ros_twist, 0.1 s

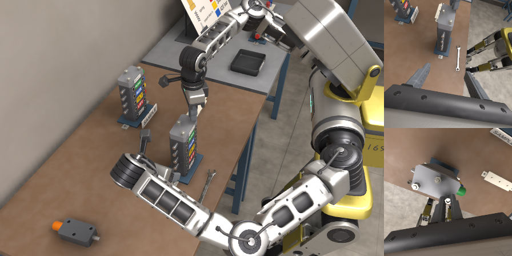R 452 -6 1068, -1 0 -100, 42 -91 0, 12. L 488 244 1081, -14 -65 -75, -98 22 0, 79. Base. Camera 289 853 1856, 14 -71 -69, -98 -19 0

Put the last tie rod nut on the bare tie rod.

right_twist: {linear: {x: 0.000, y: 0.000, z: 0.000}, angular: {x: 0.02, y: 0.00, z: -2.26}}
right_gripper: {position: 0.000}
left_twist: {linear: {x: 0.000, y: 0.000, z: 0.000}, angular: {x: 0.00, y: 0.00, z: 0.00}}
left_gripper: {position: 0.079}
cmd_vel: {linear: {x: 0.000, y: 0.000}, angular: {z: 0.00}}
